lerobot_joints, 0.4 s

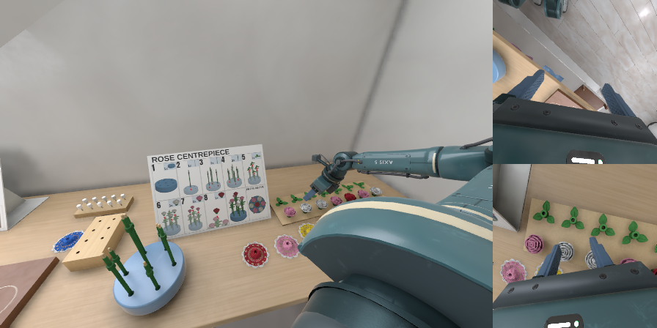R joints 61 114 -87 101 -74 42 -19, 300 -609 82, 41 0 -91, -1 -100 0, 54. L joints 126 79 -109 124 -75 100 -134, 338 331 235, 0 0 -100, 0 100 0, 110. Torso joints 370. Base. Head -43 30. Camera 96 -61 523, 64 -59 -50, -68 -73 0
{"right_j1.pos": 61.3, "right_j2.pos": 113.9, "right_j3.pos": -87.3, "right_j4.pos": 100.7, "right_j5.pos": -74.0, "right_j6.pos": 41.5, "right_j7.pos": -19.2, "right_grip.pos": 49, "left_j1.pos": 126.4, "left_j2.pos": 78.6, "left_j3.pos": -109.2, "left_j4.pos": 124.2, "left_j5.pos": -74.9, "left_j6.pos": 99.7, "left_j7.pos": -134.2, "left_grip.pos": 100, "t1.pos": 369.9, "forward.pos": 0.0, "left.pos": 0.0, "turn_left.pos": 0.0, "pan.pos": -42.8, "tilt.pos": 29.8}

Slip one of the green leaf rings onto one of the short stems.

{"right_j1.pos": 67.3, "right_j2.pos": 104.9, "right_j3.pos": -89.2, "right_j4.pos": 89.0, "right_j5.pos": -61.0, "right_j6.pos": 51.8, "right_j7.pos": -55.7, "right_grip.pos": 49, "left_j1.pos": 126.4, "left_j2.pos": 78.5, "left_j3.pos": -109.3, "left_j4.pos": 124.2, "left_j5.pos": -74.9, "left_j6.pos": 99.6, "left_j7.pos": -134.2, "left_grip.pos": 100, "t1.pos": 369.9, "forward.pos": 0.0, "left.pos": 0.1, "turn_left.pos": 0.0, "pan.pos": -42.7, "tilt.pos": 29.8}
